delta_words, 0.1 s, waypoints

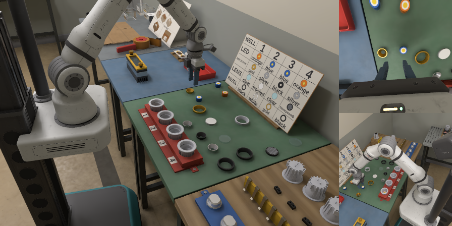R 114 628 1149, 0 100 0, 40 -1 -92, 40. Base. Camera 727, 0 58 82, 100 -1 0

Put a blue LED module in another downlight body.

R right 46 down 7 away 36 cw 1 B500500500
